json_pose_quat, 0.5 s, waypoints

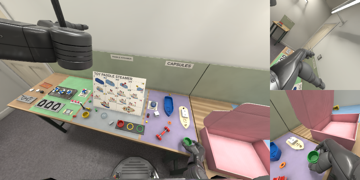R 231 -335 39, 73 8 -67, 11 -99 0, 28, tips 15 16 124, 14 76 125, 6 43 69, -10 40 61, -21 40 55. L 462 233 601, 100 3 -9, 2 -100 -6, 96, tips 15 12 123, 21 -106 124, 4 -106 125, -13 -107 122, -28 -104 102. Base. Head -1 46. Camera 69 -1 677, 70 -1 -72, -1 -100 0
{"right": {"position": [0.231, -0.335, 0.039], "rotation": [0.022, -0.914, -0.049, -0.403], "gripper": 0.028, "thumb": [0.015, 0.016, 0.124], "index": [0.014, 0.076, 0.125], "middle": [0.006, 0.043, 0.069], "ring": [-0.010, 0.040, 0.061], "little": [-0.021, 0.040, 0.055]}, "left": {"position": [0.462, 0.233, 0.601], "rotation": [0.030, -0.738, 0.014, -0.674], "gripper": 0.096, "thumb": [0.015, 0.012, 0.123], "index": [0.021, -0.106, 0.124], "middle": [0.004, -0.106, 0.125], "ring": [-0.013, -0.107, 0.122], "little": [-0.028, -0.104, 0.102]}, "base": [0.000, 0.000, 0.000], "head": [-0.011, 0.801]}

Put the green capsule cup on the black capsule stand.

{"right": {"position": [0.253, -0.271, 0.078], "rotation": [0.073, -0.900, -0.167, -0.397], "gripper": 0.014, "thumb": [0.015, 0.028, 0.122], "index": [0.016, 0.064, 0.123], "middle": [0.006, 0.043, 0.064], "ring": [-0.010, 0.041, 0.057], "little": [-0.021, 0.041, 0.051]}, "left": {"rotation": [0.030, -0.739, 0.014, -0.673]}}
